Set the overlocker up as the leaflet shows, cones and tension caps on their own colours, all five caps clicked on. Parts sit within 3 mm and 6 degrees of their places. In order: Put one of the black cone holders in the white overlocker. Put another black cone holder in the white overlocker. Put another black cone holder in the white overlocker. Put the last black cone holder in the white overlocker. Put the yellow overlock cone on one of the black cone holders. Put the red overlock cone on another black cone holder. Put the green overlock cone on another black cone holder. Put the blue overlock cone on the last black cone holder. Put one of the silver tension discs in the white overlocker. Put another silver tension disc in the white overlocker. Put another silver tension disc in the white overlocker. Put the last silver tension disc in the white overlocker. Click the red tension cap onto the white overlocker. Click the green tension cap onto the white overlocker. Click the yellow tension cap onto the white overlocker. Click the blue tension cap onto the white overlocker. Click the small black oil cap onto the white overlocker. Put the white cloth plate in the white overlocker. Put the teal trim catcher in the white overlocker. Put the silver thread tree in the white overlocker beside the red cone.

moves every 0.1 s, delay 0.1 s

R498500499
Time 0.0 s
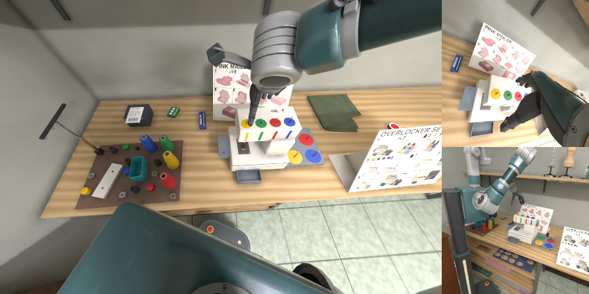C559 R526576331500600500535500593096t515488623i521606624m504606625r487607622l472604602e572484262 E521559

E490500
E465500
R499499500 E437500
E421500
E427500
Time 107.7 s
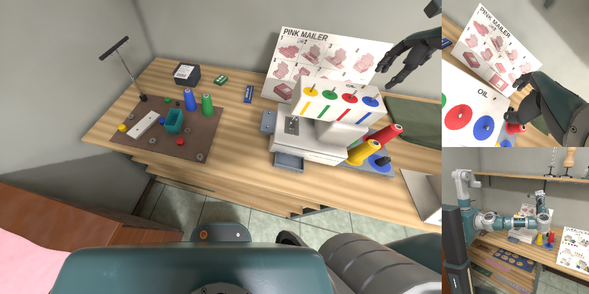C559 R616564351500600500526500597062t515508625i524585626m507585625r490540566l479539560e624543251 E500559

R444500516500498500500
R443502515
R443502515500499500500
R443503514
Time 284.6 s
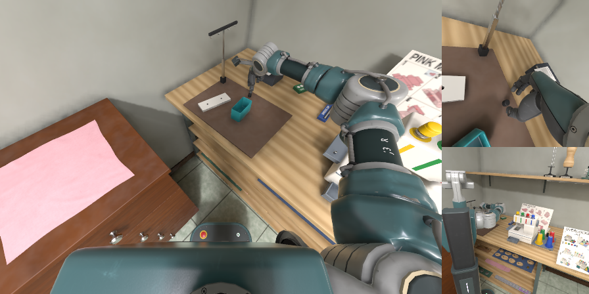C559 R537618408500600499508501600036t515521625i524572625m506572625r490540566l479539559e577556312 E500559

hold
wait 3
R500499498
hold
hold
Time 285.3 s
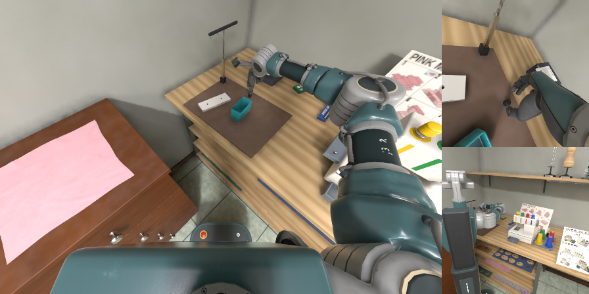C559 R537619408500600500508500600036t515521625i524572625m506572625r490540566l479539559e577556312 E500559

hold
R501507499t500504500i500497500m500498500
R502514499501499500500t500506500i500495500m500496500
R501516498t500506500i500495500m500496500
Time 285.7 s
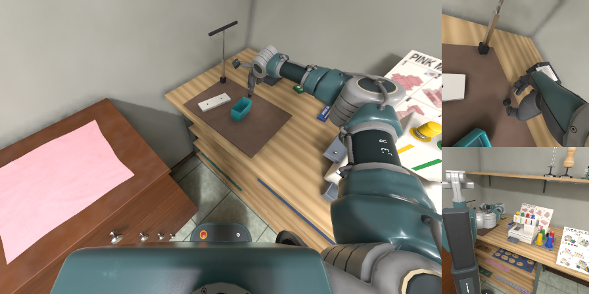C559 R538620408500600500509500600035t515522625i524571625m506572625r490540566l479539559e577557312 E500559

R500512498t500505500i500495500m500496500e497504502
R499509498t500505500i500495500m500496500
R498505499t500505500i500495500m500496500
Rt500505500i500495500m500496500
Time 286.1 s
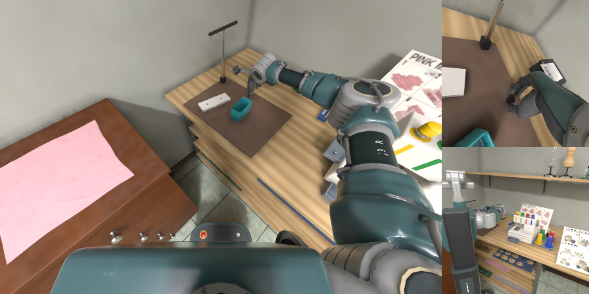C559 R538626408500600500508500600022t515529625i524565625m506567625r490540566l479539559e577558312 E500559

Rt500505500i500495500m500496500
Rt500505500i500495500m500496500
Rt500501500i500498500m500496501
Ri500500499m500496500
